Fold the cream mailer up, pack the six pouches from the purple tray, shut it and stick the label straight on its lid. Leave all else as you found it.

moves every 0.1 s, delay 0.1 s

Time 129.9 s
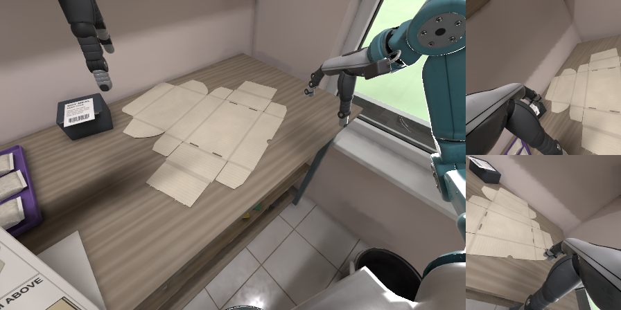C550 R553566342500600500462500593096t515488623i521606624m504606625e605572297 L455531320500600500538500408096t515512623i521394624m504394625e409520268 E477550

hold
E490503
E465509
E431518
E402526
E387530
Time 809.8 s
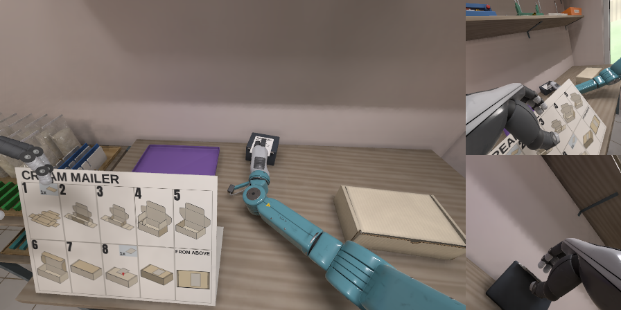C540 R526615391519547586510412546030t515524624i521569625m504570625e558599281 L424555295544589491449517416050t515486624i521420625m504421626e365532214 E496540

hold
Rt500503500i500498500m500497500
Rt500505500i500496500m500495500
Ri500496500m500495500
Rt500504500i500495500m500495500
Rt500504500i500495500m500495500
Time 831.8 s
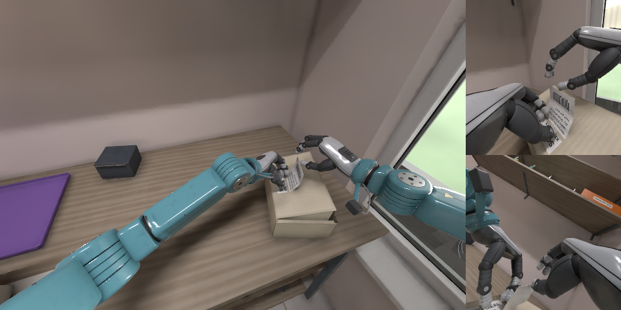C541 R549588352453566558469426559019t515530624i521564626m504564625e627567256 L539607350563577501478519404026t515473625i521432626m504432625e445588283 E496540

L503510500e500498501
L502511500e500498501
L502511500t499501500e500499501
L502510500t499502500e500499502
L501510500e500499502
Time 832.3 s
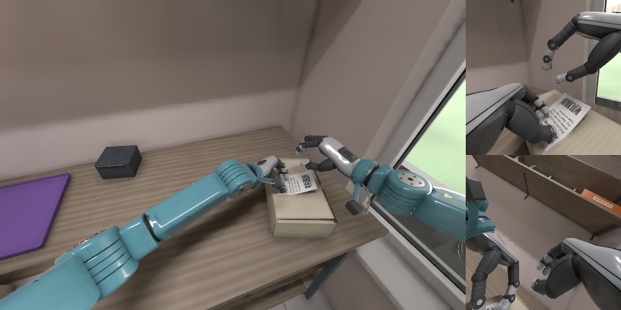C540 R549588353453566558469426559019t515530624i521564626m504564625e627568256 L540612350564577502479519404025t516472624i521432626m504432625e445587284 E496540

L501508500
Lt497503501
Lt496504501
hold
Lt495505501
hold
Lt494506501
Lm499500501
R503500498500499499500 Lt493506501
R515496485496497497500 Lt493507501
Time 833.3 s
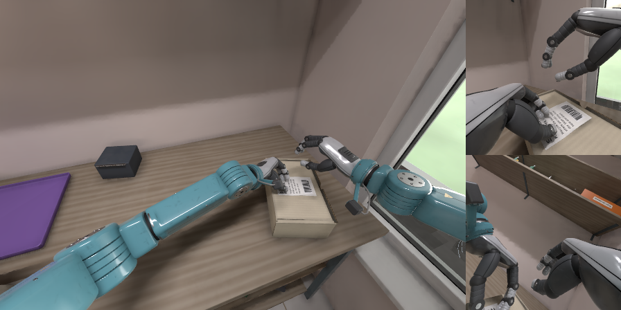C540 R549588353453566558469426559019t515530624i521564626m504564625e627567256 L540612350564577502479519404024t517472624i521432626m504433625e444586285 E496540

R527492470492496495500
R533490463490495493500 Lt493507500
R534491462489494493500 Lt493507500
R534490463489494493500 L499507499499498500500t493507500m500499500
R534491462488493492500 L499507499499497499500t492507501
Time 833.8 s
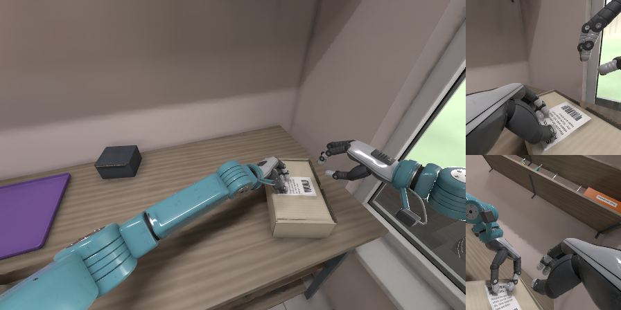C540 R562585337456578545458438566019t515530624i521564626m504564625e634545244 L540612350564577502479520404025t516473624i521432626m504433625e444586285 E496540

R534490462488493492500 L503507499500498498500
R531491465488493492500 L507507499500499498500t493508501m501499500e504501499
R520495478492495495500 L510508499499500498500m501500500e505497502
R509499493 L512509500500501498500e506498501
L511509500500501498500t496508501e507499500
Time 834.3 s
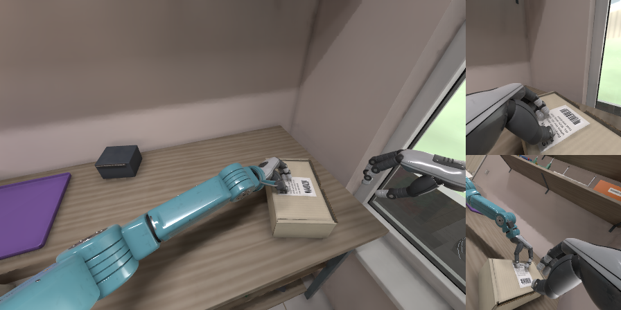C540 R578580318463589525443457570019t515530624i521564626m504564625e633521229 L543612350567574503483520404026t513473624i521432626m504432626e446586285 E496540

L510509499500500498500e507499500
L508511499e506500500
L506513499t497508501e504501499
hold
hold
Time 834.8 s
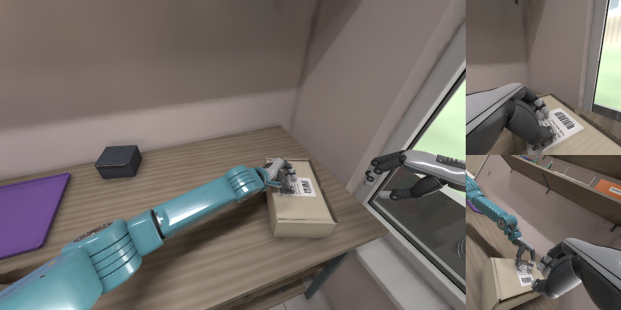C540 R578580318463590524443458570019t515530624i521564626m504564625e633521229 L546612350570571502482521404026t515473624i521432626m505432625e447584286 E496540

L504509500
L507507500500500500500e505499500
L510507499t493509501e507497501
L511507499500500499500e509498500
L512507499500500498500t493508501e511499499
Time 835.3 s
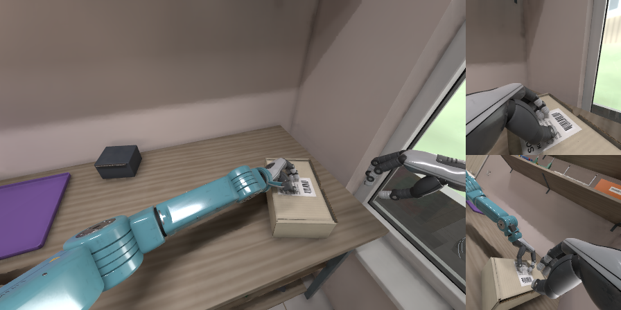C540 R578580318463590524443458570019t515530624i521564626m504564625e632521229 L548612350571571502482520404026t516474624i521432626m505432625e448583287 E496540

L513508499e512499499
L513508499500500499500e513499498
L512509499500500499500t494506501e512499498
L510510500501500499500e510500498
L507512500e508501498
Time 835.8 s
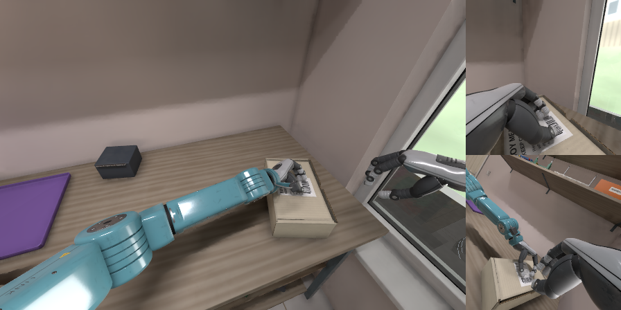C540 R578580318463590524443458570019t515530624i521564626m504564625e633521229 L554612350573568501482521404028t515475625i521432626m505432625e453580288 E496540

hold
L502511500t492506500
Lt491506500
hold
L504509500t490506500
L506507501
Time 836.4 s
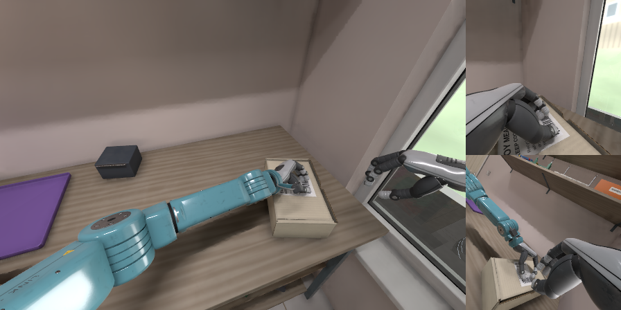C540 R578580318463590524443458570019t515530624i521564626m504564625e633521229 L556613350574567501482521404026t517474625i521432626m505432625e454579288 E496540

L508507501t490506500e509497499
L509508500e510496500
hold
hold
hold
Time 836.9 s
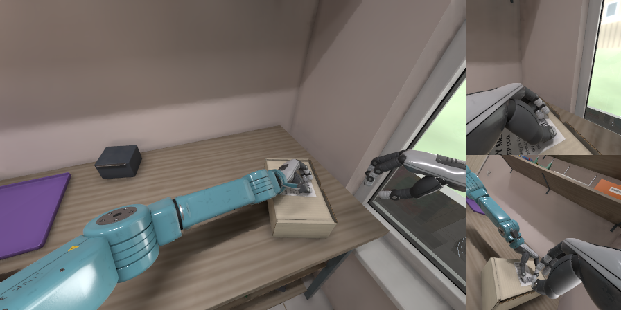C540 R578580318463590524443458570019t515530624i521564626m504564625e633521229 L558612350574567501482521404026t515474624i521432626m505432625e457577289 E496540

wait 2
R501502502
R502502502
hold
R501501501 Lt493506500
hold
L503508500
L504504501
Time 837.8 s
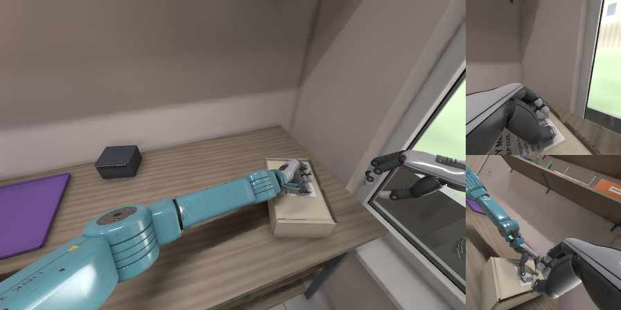C540 R578580318463590524443457570019t515530624i521564626m504564625e633521229 L558612350574568501482521404026t515474624i521432626m505432625e457577289 E496540

L505500501
L504496500e502494503
L502492500t497504501e499491505
L500488500t499502501
L498485500t505496500
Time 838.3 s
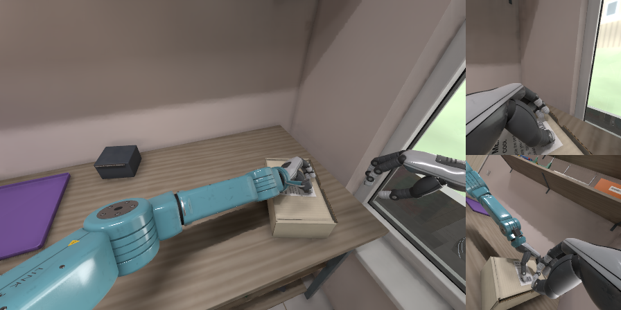C540 R578581318463590524443458570019t515530624i521564626m504564625e632521229 L559609350573568502482521404032t509479625i521432626m505432625e457574290 E496540

L498487500t506495500
L498491500
L499495500
hold
hold
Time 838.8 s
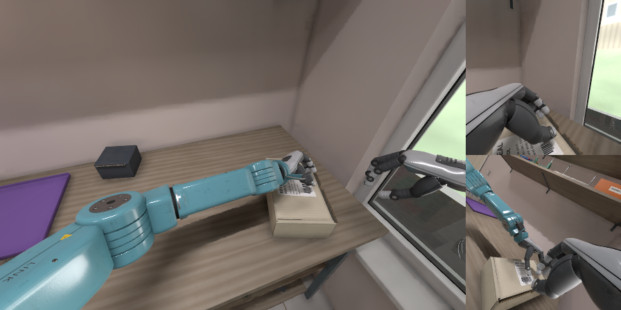C540 R578580318463590524443458570019t515530624i521564626m504564625e632521229 L559604350573568502483522404027t514475625i521432626m505432625e455572291 E496540

hold
Rt500494500i500506499m500506500 L495486500t501504500i500495500m500495500
Rt500489500i500512499m500512500 L488472500t501510500i500490500m500490500
Rt500484500i500516500m500516500 L480467498500501502500t501515500i500485500m500485500e474479512
Rt500482500i500517500m500517500 L473470496499503503500t500517500i500483500m500483500e468475512
Rt500482500i500517500m500517500 L466473493499504504500t500518500i500482500m500482500e462473510
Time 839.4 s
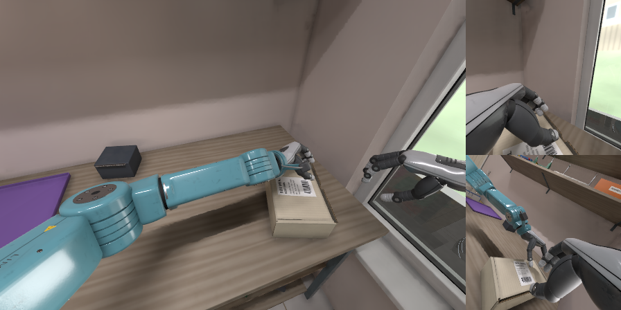C540 R578581318463590524443457570040t515520624i521575625m504575625e632521229 L554595349573569502482522404045t515483625i521423626m505423626e448567294 E496540

Rt500482500i500518500m500518500 L461476491500504506500t500518500i500483500m500482500e459474506
Rt501482500i500516500m500518500 L459478490500505507500t500518498i500484499m500483500e459474503
Rt501485499i500511500m500515500 L460478490499505507500i500489498m500488499e460472500
Ri500508499 L460478490499505506500e462471497
L462479490500505506500
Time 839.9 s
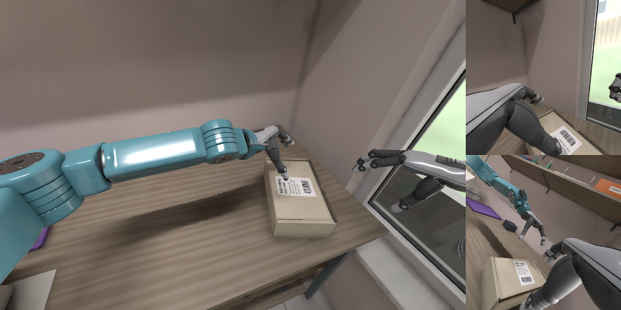C540 R578581318463590524443457570096t515491624i521601625m504602626e632521229 L534582345565576497473519406096t515510624i521396625m504396626e427553297 E496540

L474486493500504504500
L488494497499502502500
L497498500
hold
hold
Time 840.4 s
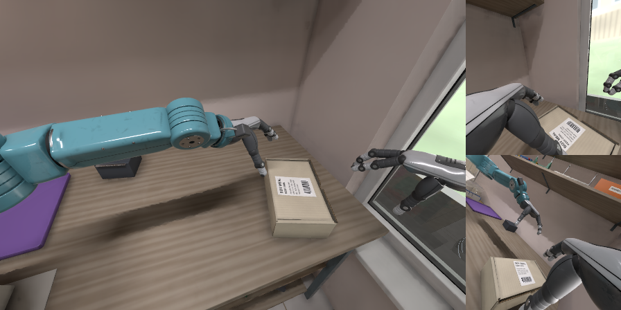C540 R578581318463590524443457570096t516488623i521604625m504606625e632521229 L522576342561579493468517407096t515512623i521394624m504394625e417546295 E496540

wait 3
R499500499
hold
R500499500
hold
R500500500
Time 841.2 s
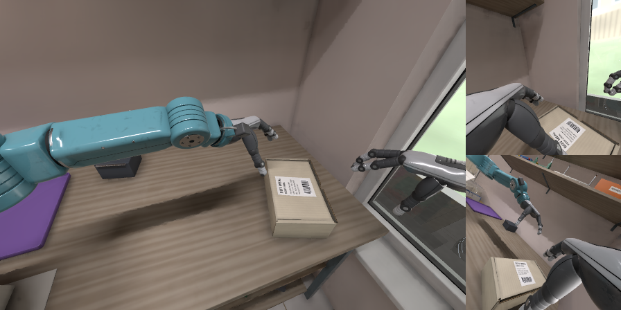C540 R578580318463590524443458570096t516488623i521604625m504606625e632521229 L522575342561579493467517407096t515512623i521394624m504394625e417546296 E496540

hold
hold
hold
hold
hold
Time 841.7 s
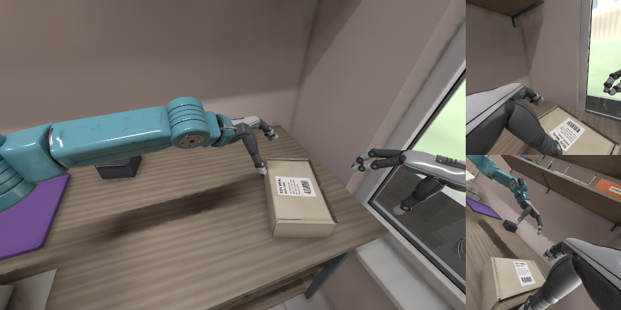C540 R578580318463590524443458570096t516488623i521604625m504606625e632521229 L522575342561579493467517407096t515512623i521394624m504394625e417546296 E496540

hold
hold
hold
hold
hold
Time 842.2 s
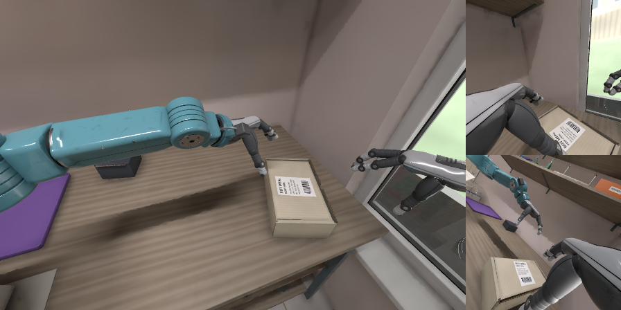C540 R578580318463590524443458570096t516488623i521604625m504606625e632521229 L522575342561579493467517407096t515512623i521394624m504394625e417546295 E496540

done
